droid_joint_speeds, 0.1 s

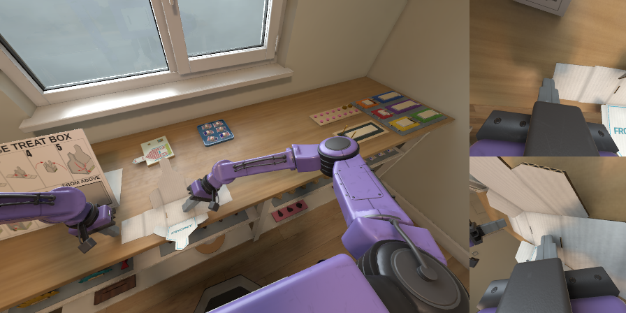R joints 80 34 73 99 -53 -35 46, 447 52 15, -6 75 -66, 6 -66 -75, 0. L joints 142 23 1 117 -23 -32 27, 434 290 27, 1 -8 -100, 7 -99 8, 0. Torso joints 669. Base. Head -19 49. Camera 122 -26 622, 62 -21 -75, -33 -95 0

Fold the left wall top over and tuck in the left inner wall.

[0.00, 0.01, 0.00, 0.00, 0.00, 0.00, 0.00, 1.00, 0.02, -0.09, -0.02, 0.05, -0.03, 0.08, 0.03, 1.00, 0.000, 0.000, 0.000, 0.00, 0.00, 0.00]
